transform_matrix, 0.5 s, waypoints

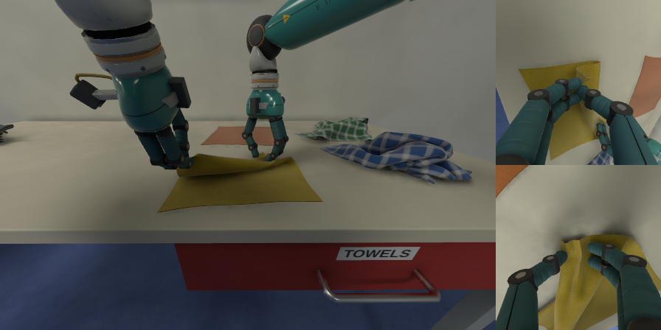R 579 -39 818, -3 -3 -100, -59 -81 4, 28, tips 0 -24 146, 12 21 147, -12 21 147. L 453 114 860, 44 0 -90, 90 0 44, 0, tips 0 6 145, 12 -4 147, -12 -2 147. Base. Head 0 26. Camera 192 0 973, 90 0 -44, 0 -100 0
right matrix: 0.806 -0.591 -0.026 0.579 -0.592 -0.806 -0.027 -0.039 -0.005 0.036 -0.999 0.818; gripper: 0.028; thumb: 0.000 -0.024 0.146; index: 0.012 0.021 0.147; middle: -0.012 0.021 0.147
left matrix: 0.001 0.896 0.444 0.453 1.000 -0.003 0.004 0.114 0.005 0.444 -0.896 0.860; gripper: 0.000; thumb: 0.000 0.006 0.145; index: 0.012 -0.004 0.147; middle: -0.012 -0.002 0.147
base: 0.000 0.000 0.000
head: 0.000 0.451

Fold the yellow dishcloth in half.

right matrix: 0.806 -0.592 -0.031 0.573 -0.592 -0.805 -0.031 -0.047 -0.007 0.044 -0.999 0.816; gripper: 0.006; thumb: 0.000 -0.013 0.146; index: 0.012 0.010 0.147; middle: -0.012 0.010 0.147
left matrix: 0.000 0.900 0.437 0.453 1.000 -0.002 0.004 0.114 0.005 0.437 -0.900 0.860; thumb: 0.000 -0.021 0.128; index: 0.012 0.019 0.134; middle: -0.012 0.019 0.134
